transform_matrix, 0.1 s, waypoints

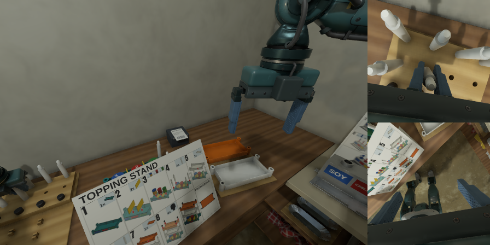R 383 -163 1264, 0 0 -100, 0 -100 0, 110. L 478 663 898, 32 19 -93, 50 -86 -1, 18. Base. Camera 119 1 1432, 86 1 -51, 1 -100 0
right matrix: 1.000 0.000 -0.001 0.383 0.000 -1.000 0.000 -0.163 -0.001 0.000 -1.000 1.264; gripper: 0.110
left matrix: 0.804 0.504 0.317 0.478 0.465 -0.864 0.193 0.663 0.371 -0.008 -0.928 0.898; gripper: 0.018
base: 0.000 0.000 0.000

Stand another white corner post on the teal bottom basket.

left matrix: 0.801 0.509 0.316 0.478 0.470 -0.861 0.195 0.663 0.371 -0.007 -0.928 0.906; gripper: 0.000
